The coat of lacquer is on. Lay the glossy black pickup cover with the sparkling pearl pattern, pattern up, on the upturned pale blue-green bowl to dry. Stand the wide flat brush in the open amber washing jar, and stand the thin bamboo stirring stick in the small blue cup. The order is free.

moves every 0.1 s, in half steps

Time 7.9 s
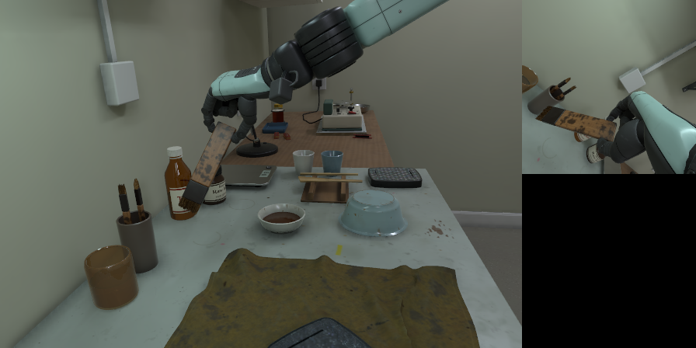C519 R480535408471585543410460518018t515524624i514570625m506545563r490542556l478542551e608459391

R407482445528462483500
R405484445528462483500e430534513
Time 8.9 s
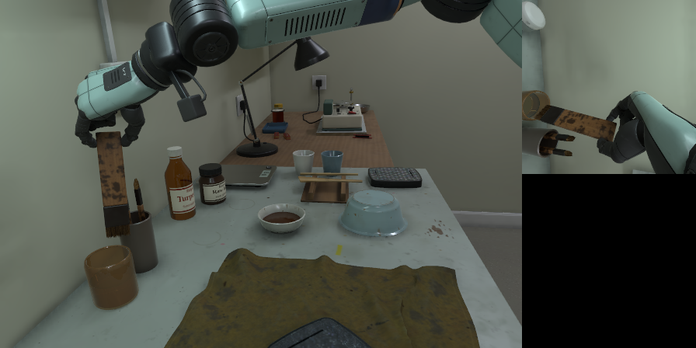C519 R440532387465575557409489459018t515524624i515570625m506545563r490542556l478542551e574481395

R435522469521472488500
R459532482514480492500
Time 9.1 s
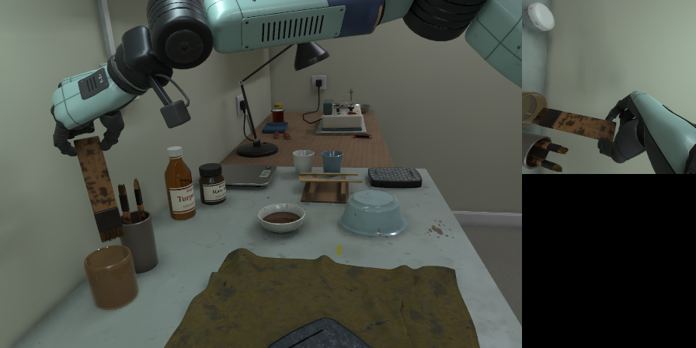C519 R432534384463572559414497449018t513524624i516569625m506545563r490543556l478542551e567487394

R483526493
R494514499
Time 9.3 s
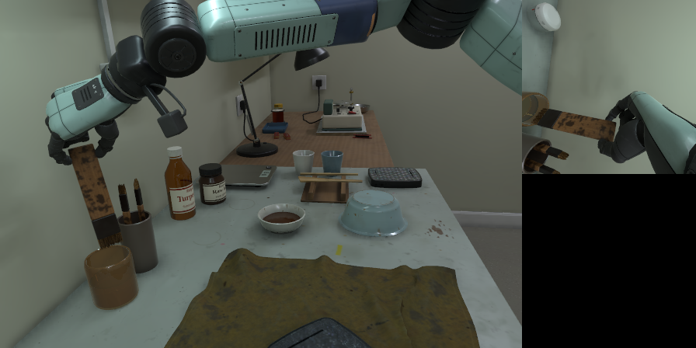C519 R431536383462571559415499447018t513524624i516569625m506545563r490543556l478542551e565489393

R500504498502498500500t504520494
hold
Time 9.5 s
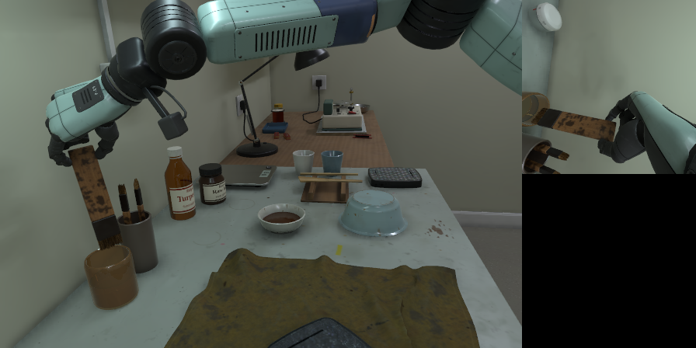C519 R431536383462571559416499446018t513524624i516569625m506545563r490543556l478542551e565489393

R500500500
hold
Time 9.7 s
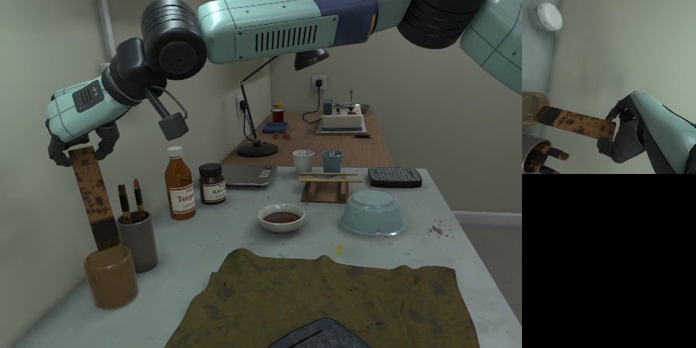C519 R431536383461571559416499446018t515524624i516570625m506545563r490543556l478542551e565489393

R500502500
R500514500495502503500
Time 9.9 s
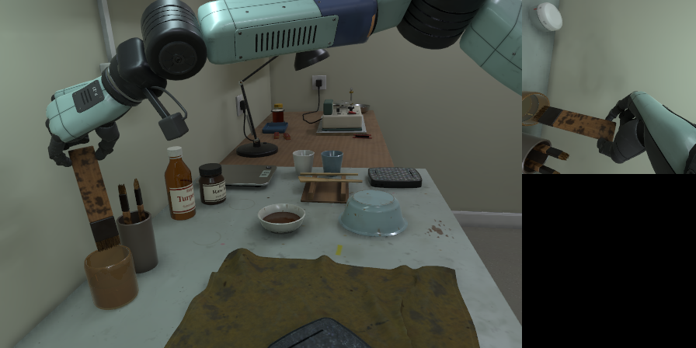C519 R431537383461571559416499446018t515524624i516570625m506545563r490543556l478542551e565489393

R502530500493502507500e504506513
R504552501493502507500
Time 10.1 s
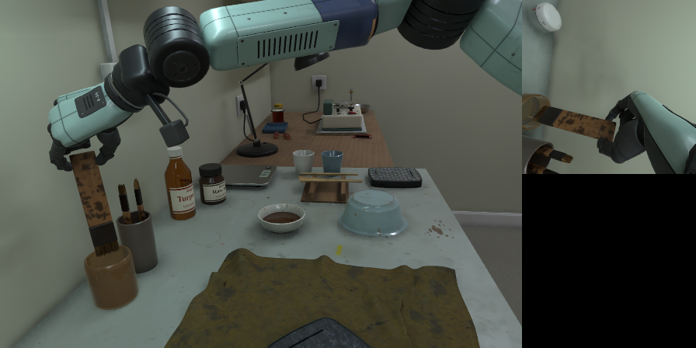C519 R431539383460571558415496447018t515524624i516570625m506545563r490543556l478542551e565490394

R505570497
R505578493498500502500
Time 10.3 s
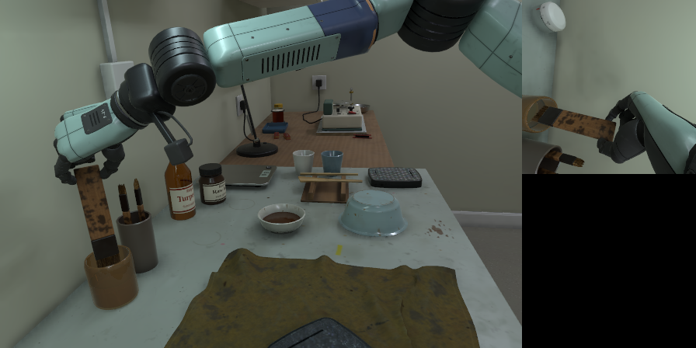C519 R431544383460572557415494447018t515524624i516570625m506545563r490543556l478542551e565490395

R506578491
R505564493
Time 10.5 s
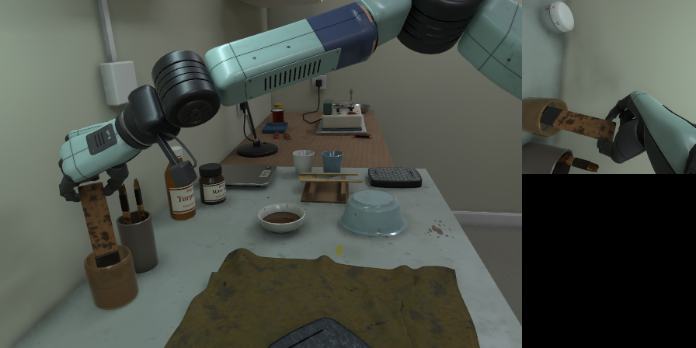C519 R431551382459572557415494447018t515524624i516570625m506545563r490543556l478542551e564491395

R503548494
R503528496
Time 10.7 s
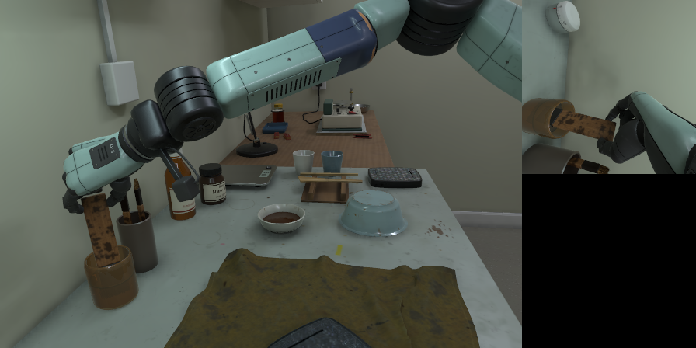C519 R432556382459572557415494447018t515524624i516570625m506545563r490543556l478542551e564492394

Rt503520495
hold
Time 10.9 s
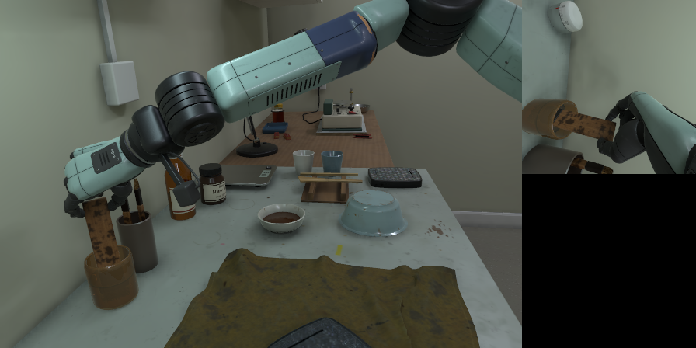C519 R432557382459572557415494447018t515524624i516569625m506545563r490543556l478542551e563492394

hold
hold
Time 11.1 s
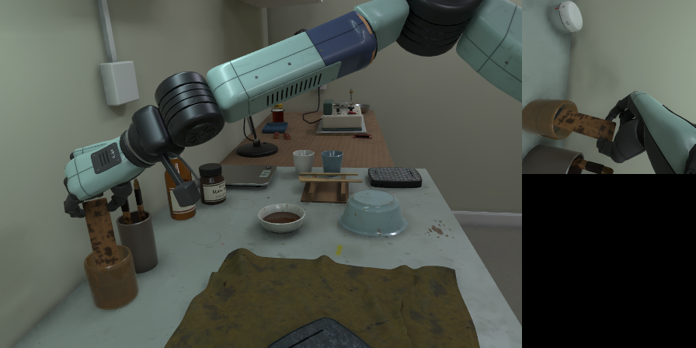C519 R432557382459572557415494447018t516524624i516569625m506545563r490543556l478542551e563492394

Rt501510498i500490498
Rt499500500i500499500
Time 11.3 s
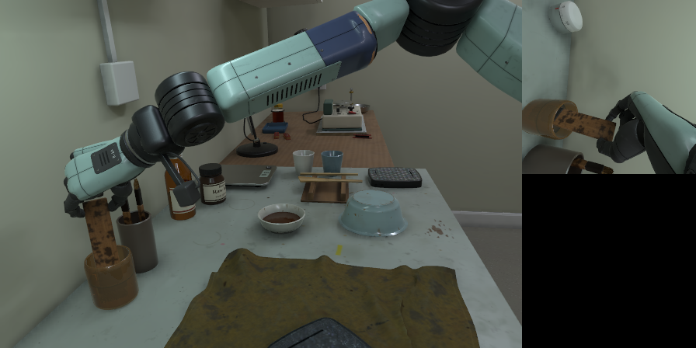C519 R432557382459572557415494447018t516524624i516570625m506545563r490543556l478542551e563492394

Rt500498500i500502500
Rt500496500i501504500
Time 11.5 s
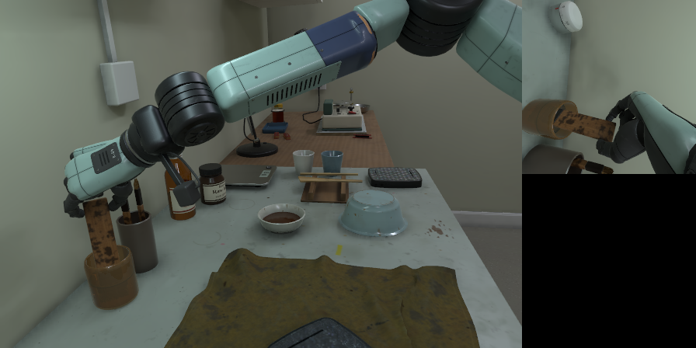C519 R432557382459572557415494447020t515522624i516571625m506545563r490543556l478542551e563492394

Rt500494500i500507500m500499503r500499502l500499501
Rt500494500m500500506r500500504l501498505
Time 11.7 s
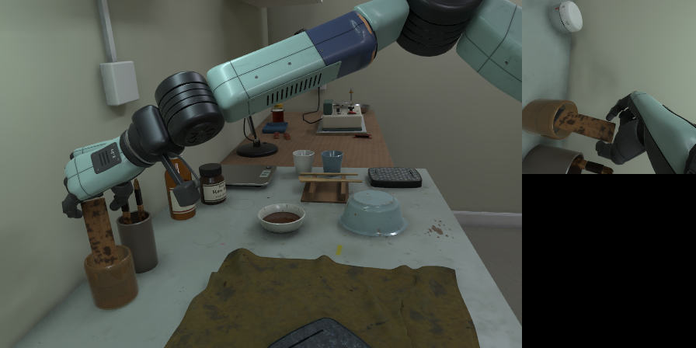C519 R432557382459572557415494447026t515519624i516575625m506544565r490542557l478541551e563492394

Rt500496500i499503500m500498507r500499504l500499504
Rm500500506r500497504l501498504
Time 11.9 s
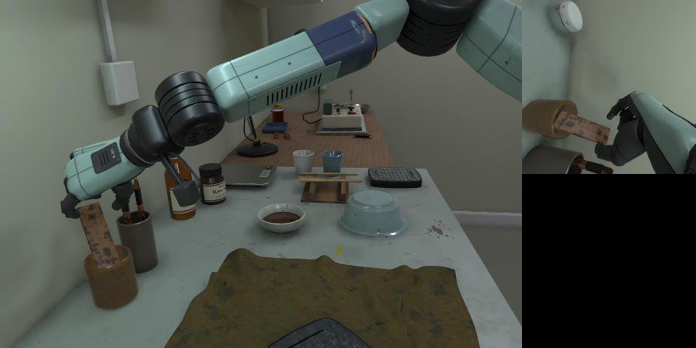C519 R432557382459572557415494447029t515516624i516577625m506544568r490542560l478540554e563492394

Ri499500500m500500505r500498504l501499504
Rr500498504l501499504
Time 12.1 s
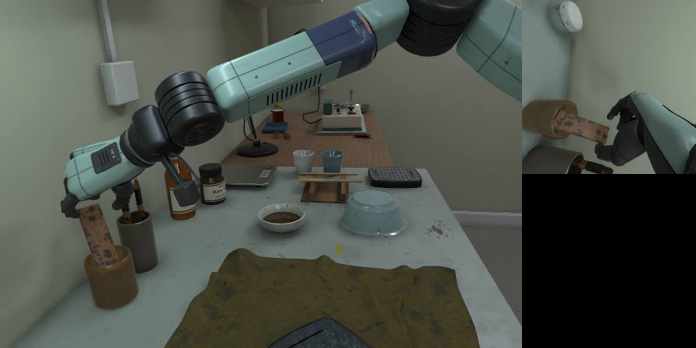C519 R432557382459572557415494447029t515516624i515577625m506544572r490540563l479539557e563492394

Rm500500502r500500502l500501503
Rm500500501r500500502l500500502
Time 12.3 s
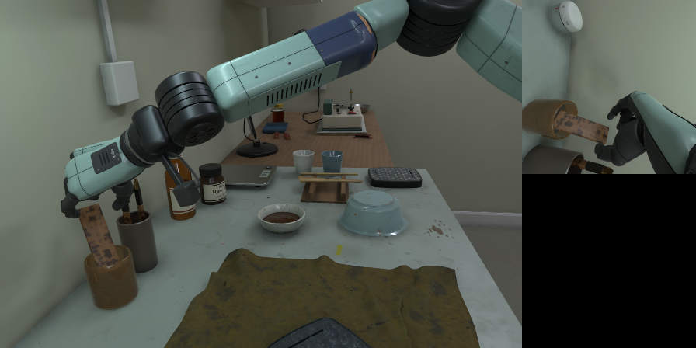C519 R432557382459572557415494447030t515516624i515577625m506544573r490540564l479539559e563492394

hold
Rr500500502
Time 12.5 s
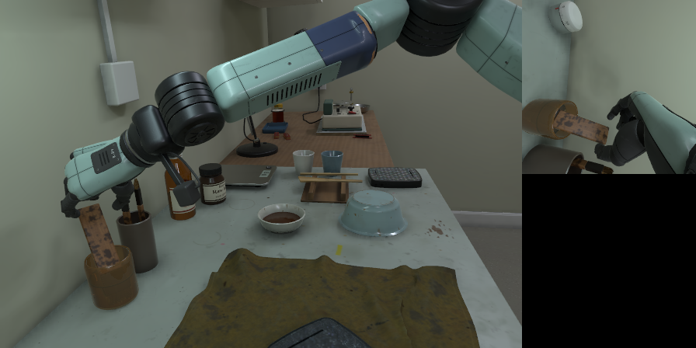C519 R432557382459572557415494447030t515516624i515577625m506544574r490540565l478539560e563492394

R502490498498502500500t500512500i500488500e503500505
R505472493498504502500e508490502
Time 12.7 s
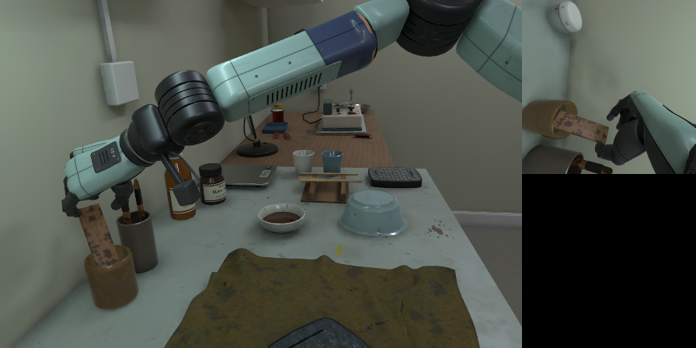C519 R432556381460572556415494448022t515521625i515572626m506544574r490540566l479539560e563492394

R519450498493510505500t499502500i500498500
R537434507488518510500t500509498i501492498m500500499r500501499l500501499
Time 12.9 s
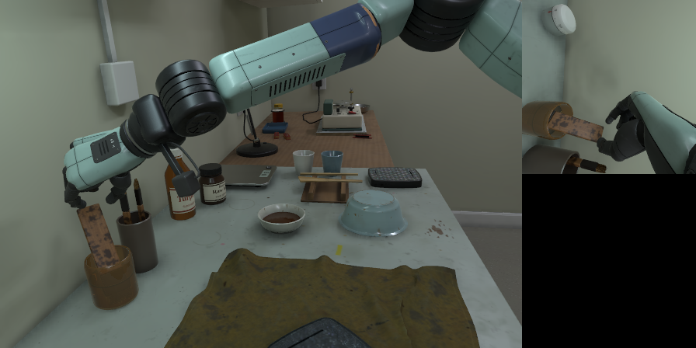C519 R434552381460573556414491450017t515524624i515569626m506544574r490540566l479539560e565490394

R560438528481526513500t500501499i500497499m500500501r500501500l501500500
R576460548477532516500t501510498i501488498m500500499r500501498l501500499e573432512
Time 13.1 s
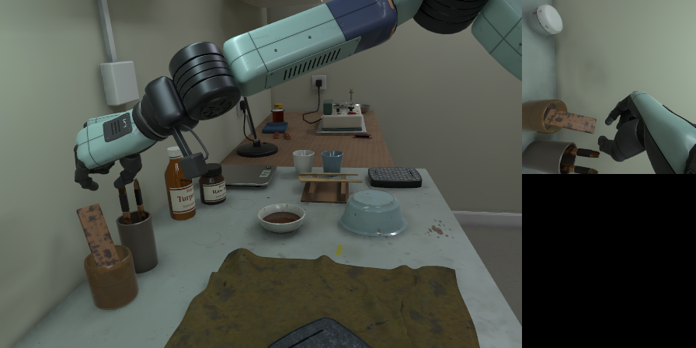C519 R439546383462574555411485458011t515528623i516564624m506544574r490541566l479539559e569484394

R585486564475534515500t501514497i502485496m500500497r500500497l501500497e575442521
R587500574474534517500t502517495i503482494r500500497l501500497e574454527
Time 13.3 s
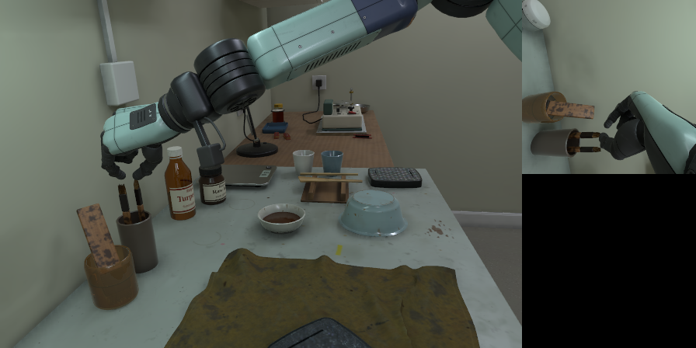C519 R447545389463576553408478469000t516537622i517554622m506544572r490541564l479539557e576479396

R589506576474534517500t499497501i499504501m500500501r500500502l500500501e574462529
R591508577474536517500t499489503i498514504r500500502l500500502e573470533
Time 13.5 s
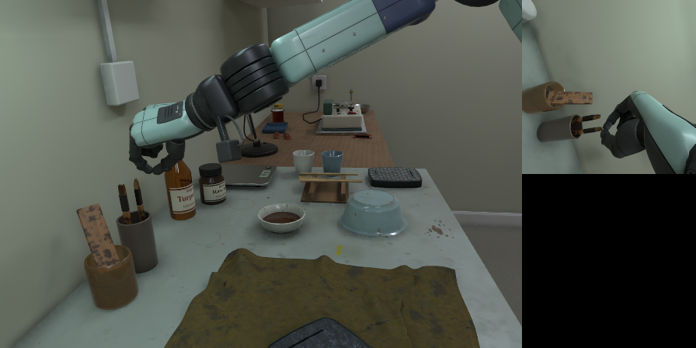C519 R454546395464578551407470480000t516537622i517555623m507544572r490540564l479539558e583475398

R591510577473536515500i498513504r500500502e573478535
R591510577473536515500m500500501r500500501l500500501
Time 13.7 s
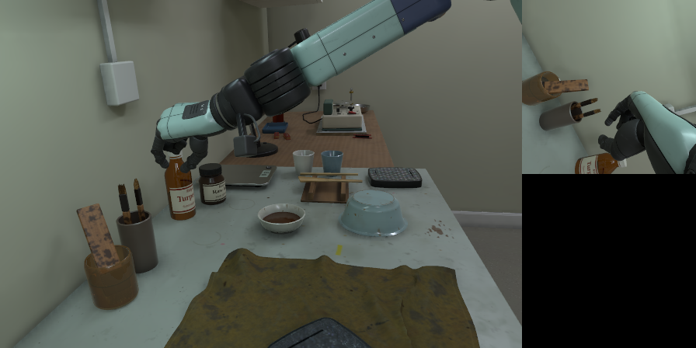C519 R462547402466581548407465492010t515529624i516564625m507544574r490540565l479539559e589473401

R591512579474536517500
R591512577474536517500
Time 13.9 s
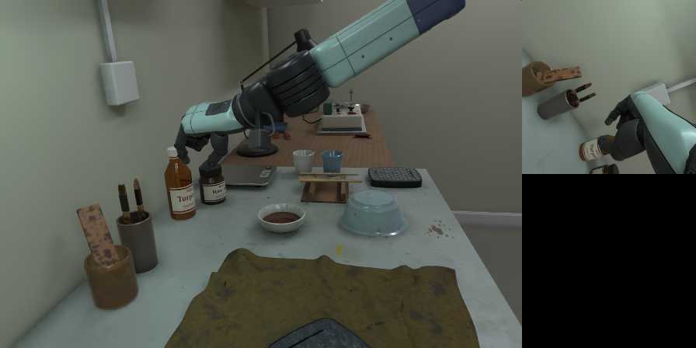C519 R470548409466582545409460505011t515529624i515565625m507544574r490540566l479539559e595472404

R591512577474536517500
R589514576475536515500
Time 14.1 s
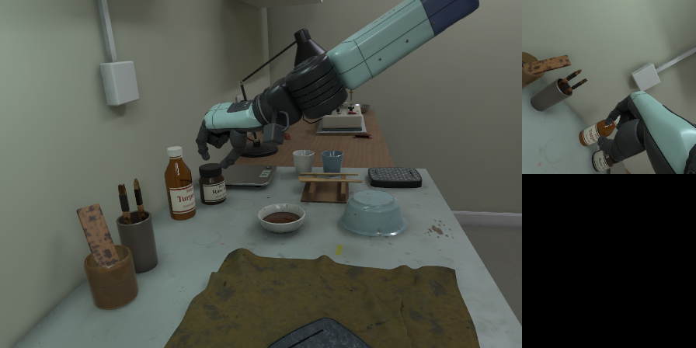C519 R478549415467584542412456518011t515528624i515565625m507544574r490540566l479539559e602471407

R589514576475536515500
R589516576474534517500
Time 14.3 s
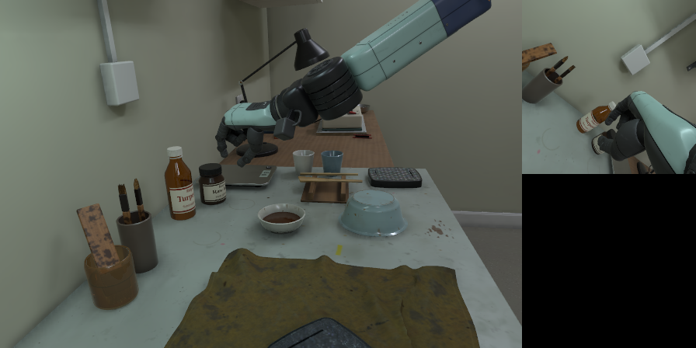C519 R486550421467586540417454530011t515528624i515565625m507544574r490540566l479539559e607471409

R589516576474534517500
R589516576474534517500
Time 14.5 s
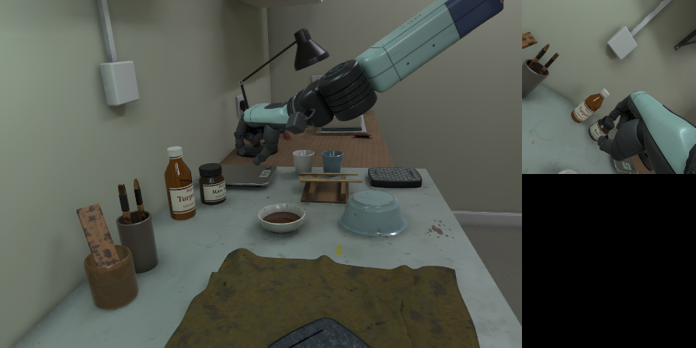C519 R493552428466587536423452542011t515528624i515565625m507544574r490540566l479539559e614471412

R589516576475536515500
R589516575475536515500
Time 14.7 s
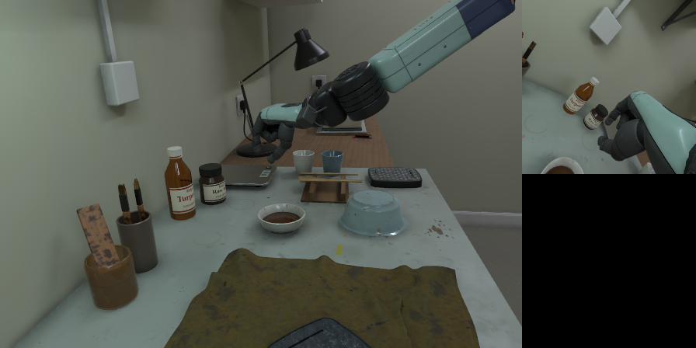C519 R501553434465588533430452554011t515528624i515565625m507544574r490540566l479539559e620471413

R589518575475536515500
R589518576474536517500
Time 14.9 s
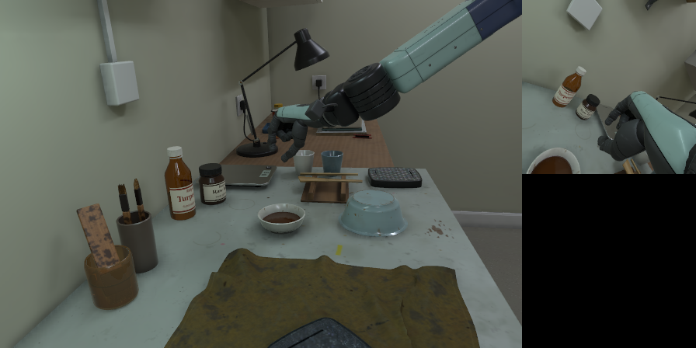C519 R509555440464588530439454564011t515528624i515565625m507544574r490540566l479539559e626472415

R589518576474534517500
R589518576474534517500
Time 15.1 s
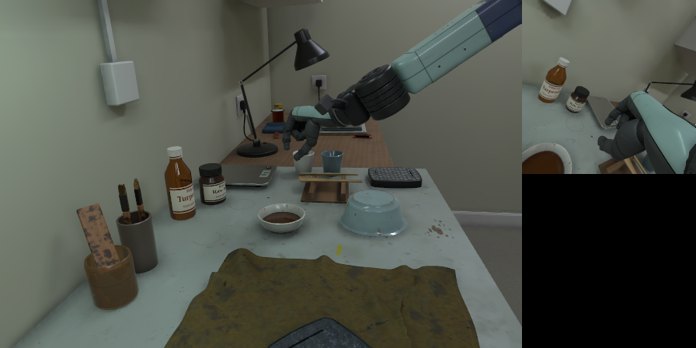C519 R516556447462589527449456573011t515528624i515565625m507544574r490540566l479539559e632473416

R591520577474534517500
R591522577474536517500
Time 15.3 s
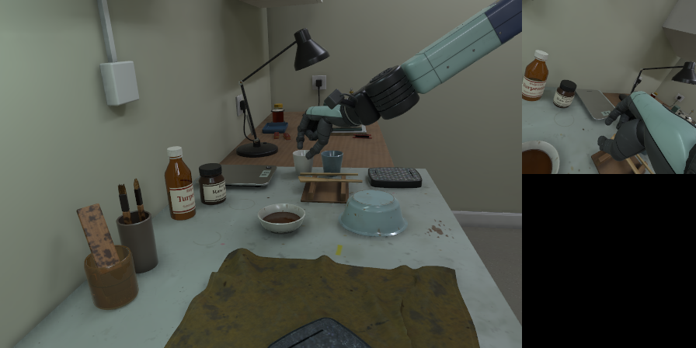C519 R524558454460589524459459582011t515528624i515565625m507544574r490540566l479539559e638474417

R591522577474536517500
R591522575475536515500
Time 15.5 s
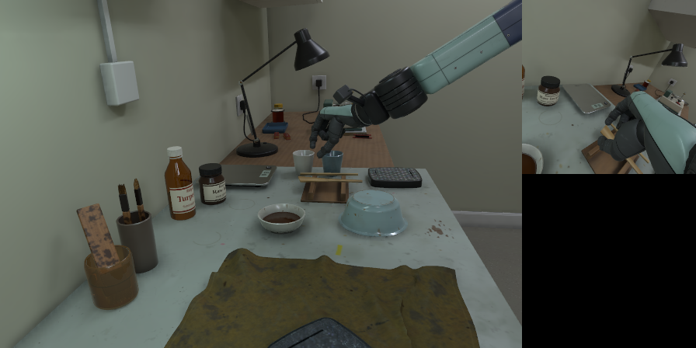C519 R532560460458588521470464588011t515528624i515565625m507544574r490540566l479539559e644476418

R593524577475536515500
R593524577475534515500
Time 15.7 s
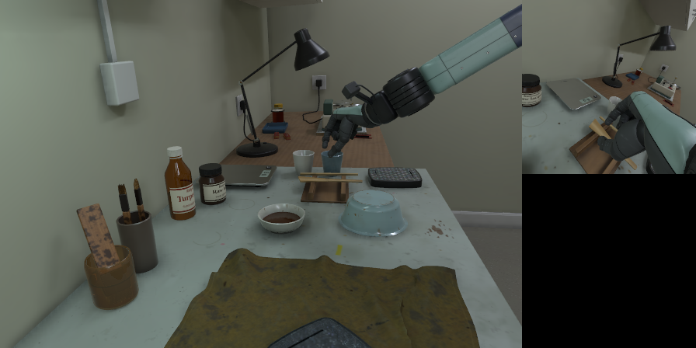C519 R538561465457588520478468592011t515528624i515565625m507544574r490540566l479539559e650477418

R591524577474534517500
R589526575474534517500
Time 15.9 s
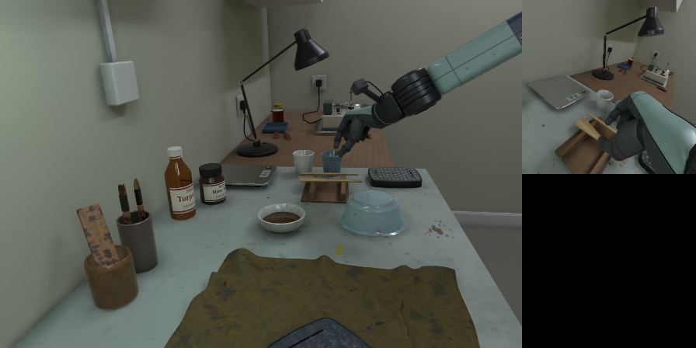C519 R547564473453587517492477597011t515528624i515565625m507544574r490540566l479539559e655479418

R589526575474536517500
R588530572474536517500
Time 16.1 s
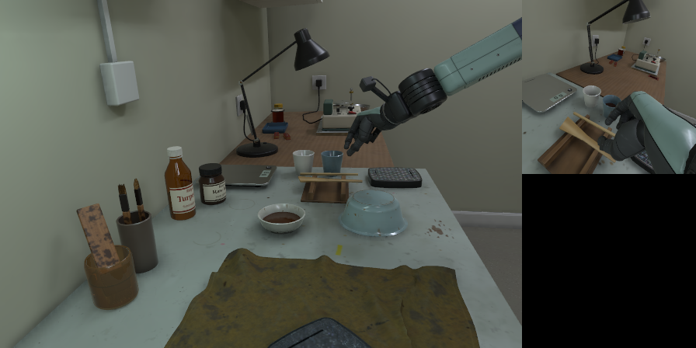C519 R555566479450585515504484599011t515528624i515565625m507544574r490540566l479539559e660481418

R574540569475534515500
R552558559477530514500
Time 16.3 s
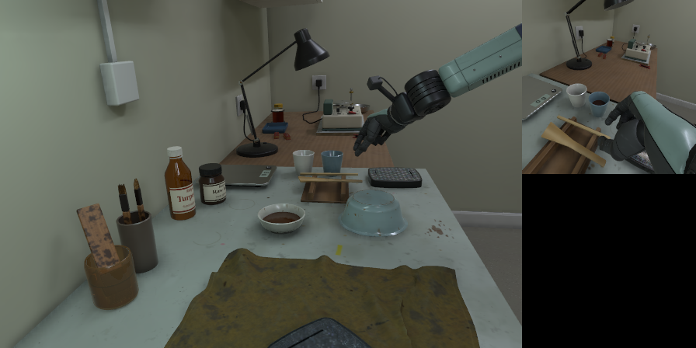C519 R560568484448584515512490599011t515528624i515565625m507544574r490540566l479539559e664483418

R524566545482524511500
R501562527488516508500
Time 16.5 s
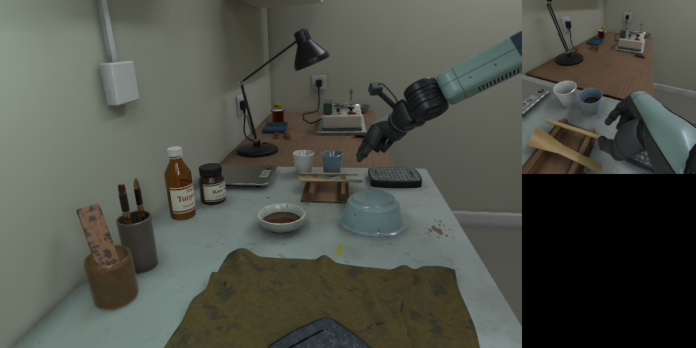C519 R563575489446583513521498598011t515528624i515565625m507544574r490540566l479539559e665487421

R491546513
R493526505498504502500
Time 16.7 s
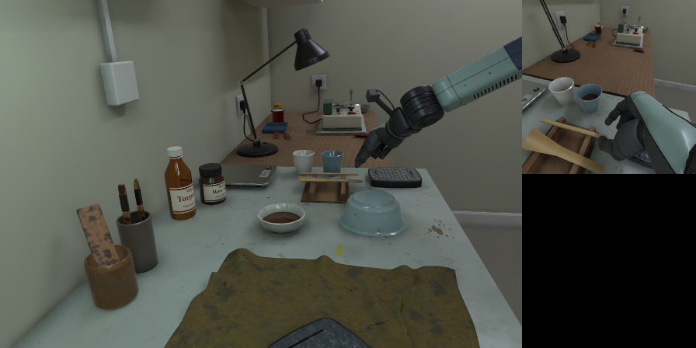C519 R563579490445583513523500597011t515528624i515565625m507544574r490540566l479539559e664491424

hold
hold
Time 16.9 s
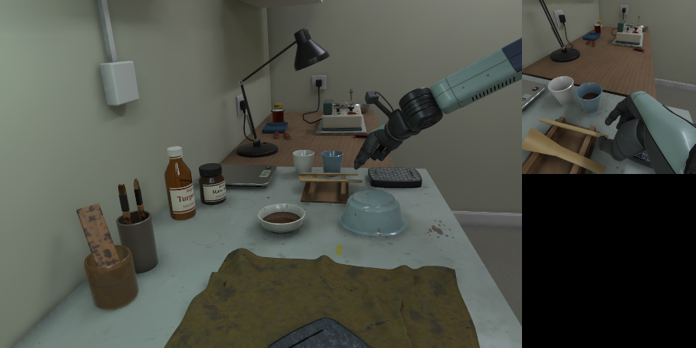C519 R562580490445583513524500597011t515528624i515565625m507544574r490540566l479539559e664492425

hold
R492516500
R485530501
